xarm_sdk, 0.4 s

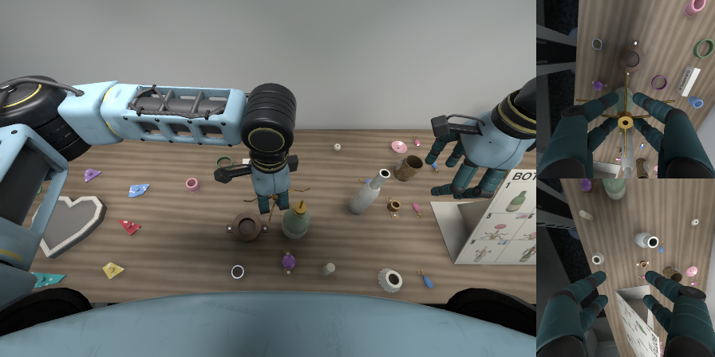R 329 -320 330, 0 0 -100, 98 -17 0, 50, tips 19 -33 131, 19 33 131, -19 33 131, -19 -33 131. L 328 -2 247, -1 0 -100, 98 22 -1, 17, tips 18 16 131, 19 -17 131, -19 -17 131, -19 17 131. Base. Head 0 60. Camera 120 -1 685, 50 0 -87, 0 -100 0
right.set_servo_cartesian([328.6, -319.6, 329.8, -180.0, 0.2, 80.0])
right.set_gripper_position(379)
right.move_thumb(18.5, -32.9, 131.2)
right.move_index(18.6, 33.1, 130.8)
right.move_middle(-18.6, 32.7, 130.5)
right.move_ring(-18.6, -33.2, 130.9)
left.set_servo_cartesian([327.6, -2.4, 247.3, -179.7, -0.2, 102.8])
left.set_gripper_position(129)
left.move_thumb(18.5, 16.5, 130.9)
left.move_index(18.6, -16.6, 131.1)
left.move_middle(-18.6, -17.4, 131.3)
left.move_ring(-18.6, 17.3, 131.0)
base.move(0.0, 0.0, 0.0)
head.move(0.1, 60.2)

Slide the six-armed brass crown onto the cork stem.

right.set_servo_cartesian([328.7, -320.0, 329.8, -180.0, 0.2, 80.0])
right.set_gripper_position(380)
right.move_thumb(18.5, -32.7, 131.3)
right.move_index(18.6, 33.4, 130.8)
right.move_middle(-18.6, 33.1, 130.6)
right.move_ring(-18.6, -33.4, 130.9)
left.set_servo_cartesian([331.3, -63.2, 237.2, -179.7, 0.3, 102.9])
left.move_thumb(18.5, 17.0, 130.9)
left.move_index(18.6, -16.6, 131.4)
left.move_middle(-18.6, -10.4, 129.3)
left.move_ring(-18.6, 11.5, 129.2)
base.move(-0.1, 0.0, 0.0)
head.move(0.1, 60.1)
